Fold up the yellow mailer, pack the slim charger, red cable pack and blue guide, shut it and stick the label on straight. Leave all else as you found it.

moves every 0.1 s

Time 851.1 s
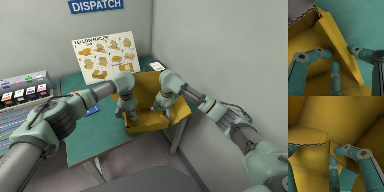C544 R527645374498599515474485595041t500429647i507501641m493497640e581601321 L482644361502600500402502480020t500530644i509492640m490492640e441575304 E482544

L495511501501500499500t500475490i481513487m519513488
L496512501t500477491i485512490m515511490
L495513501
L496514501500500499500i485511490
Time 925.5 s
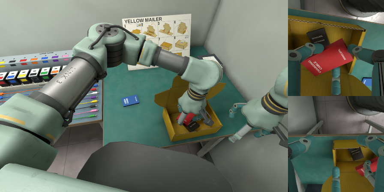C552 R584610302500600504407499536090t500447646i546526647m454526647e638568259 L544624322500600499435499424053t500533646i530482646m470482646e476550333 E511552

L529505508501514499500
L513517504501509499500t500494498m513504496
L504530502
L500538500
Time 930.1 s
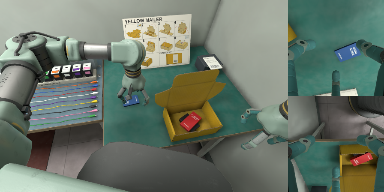C552 R593610296500600504407499536090t500447646i546526647m454526647e643566247 L490626349501600500406500465087t500552646i544474646m455474646e422558332 E511552

L465532550
L478520529501505500500
R499499499
hold
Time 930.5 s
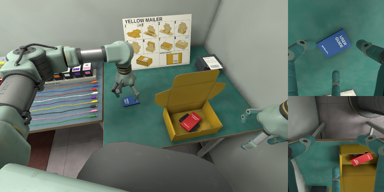C552 R593610296500600504407499536090t500447646i546526647m454526647e643566247 L481634361500600500404500472087t500552646i544474646m455474646e419565330 E511552

hold
hold
hold
hold
hold
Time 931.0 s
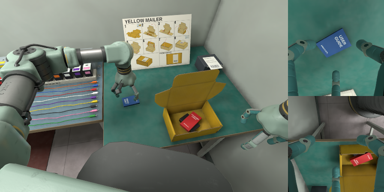C552 R593610296500600504407499536090t500447646i546526647m454526647e643566247 L481634362500600500404500472087t500552646i544474646m455474646e418565330 E511552

L500498499
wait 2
L499513499
L499527499500499500500
L499536499
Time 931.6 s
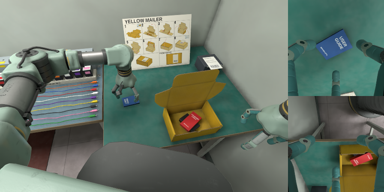C552 R593610296500600504407499536090t500447646i546526647m454526647e643566247 L481639362500600500404500472087t500552646i544474646m455474646e419567330 E511552

L499534499
L499527499
L499521499
L499514499
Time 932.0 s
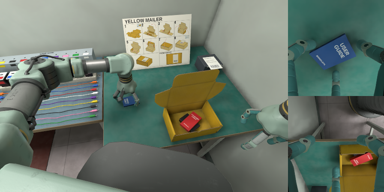C552 R593610296500600504407499536090t500447646i546526647m454526647e643566247 L481648362500600500404500471087t500552646i544474646m455474646e420573329 E511552

L499509499
hold
hold
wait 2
Lt500491500i493504500m507504500
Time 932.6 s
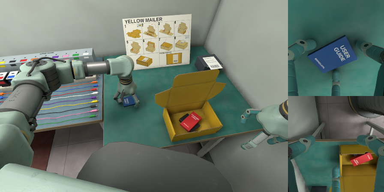C552 R593610296500600504407499536090t500447646i546526647m454526647e643566247 L481650362500600500404500471087t500552646i544474646m455474646e420575328 E511552

Lt500488500i489506500m510506500
Lt500488500i490506500m510506500
Lt500489500i490506500m510506500
Lt500499500i499501500m501501500
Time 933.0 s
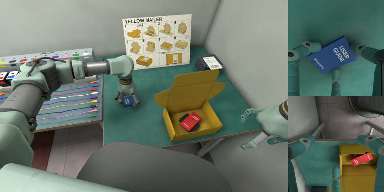C552 R593610296500600504407499536090t500447646i546526647m454526647e643566247 L481650362500600500404500471065t500539646i535480647m464479647e420575328 E511552

Lt500498499i495503499m505503499
Lt500494498i490505497m510506497
Lt500491498i487507497m513507497
Li488506497
hold
Lm512505497
Li488505497
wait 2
L500498499
L500496499
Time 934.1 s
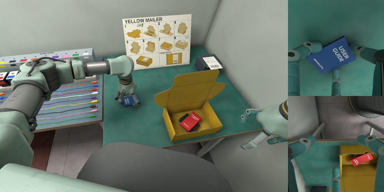C552 R593610296500600504407499536090t500447646i546526647m454526647e643566247 L481650362500600500404500471062t500538646i534481646m465480646e420575328 E511552

L499490499
L499480499
L499468499
L499457499
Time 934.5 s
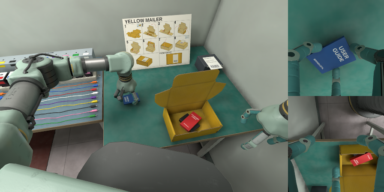C552 R593610296500600504407499536090t500447646i546526647m454526647e643566247 L481644362500600500404500471062t500538646i534481646m465480646e420572329 E511552

L499458499
L499470499
hold
hold
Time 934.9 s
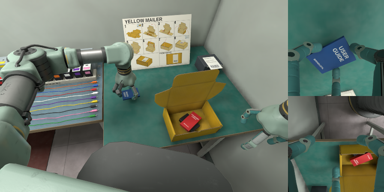C552 R593610296500600504407499536090t500447646i546526647m454526647e643566247 L481635362500600500404500471062t500538646i534481646m465480646e418566330 E511552

hold
Li487504497m513505497
hold
L501495485
L505489459500501500500
L511484436
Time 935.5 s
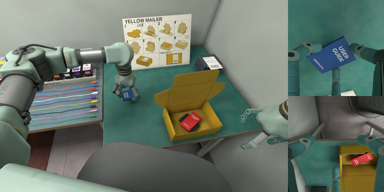C552 R593610296500600504407499536090t500447646i546526647m454526647e643566247 L482634358500600500404500471062t500538646i534480646m465480646e417565330 E511552

L516481424
L520481424500501500500
L523482430499502500500
L526485437m514504497e526491510
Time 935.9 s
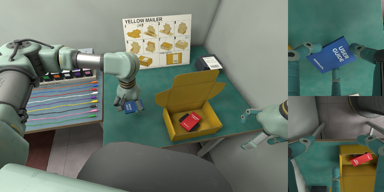C552 R593610296500600504407499536090t500447646i546526647m454526647e643566247 L488628336500600501404501473062t500538646i534480646m465480646e418560331 E511552

L527488445499502500500
L528491453
L531494461500502500500
L541497472
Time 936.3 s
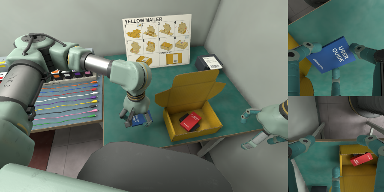C552 R593610296500600504407499536090t500447646i546526647m454526647e643566247 L495626321500600501403500474062t500538646i534480646m465479646e429557334 E511552

L555498484500502500500
L571498497499502500500e572503506
L584498508e580505501
L590499515500502500500e583507495
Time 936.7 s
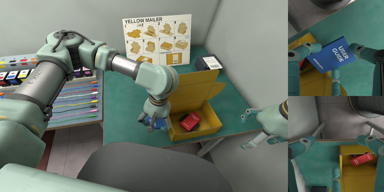C552 R593610296500600504407499536090t500447646i546526647m454526647e643566247 L516625317500600500403500476062t500538646i534480646m465479646e450557337 E511552

L592498519500502499500e583507489
L585498520e578509484
L574498519500502499500
L556500516
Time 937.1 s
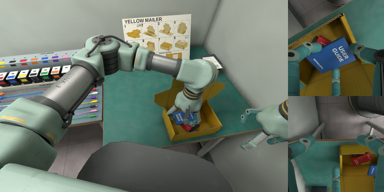C552 R593610296500600504407499536090t500447646i546526647m454526647e642566247 L544625324499600499402499478062t500538646i534480646m465479646e474559333 E511552

L535503511
L518511507501501499500
L507523503
L501530501
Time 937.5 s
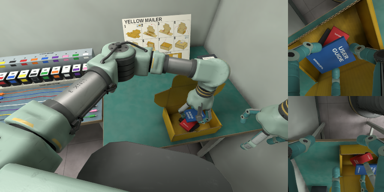C552 R592610296500600504407499536090t500447646i546526647m454526647e642566248 L553628327500600500402500479062t500538646i534480646m465479646e483562329 E511552

L499530499
L499525499
L499519499
L499514499
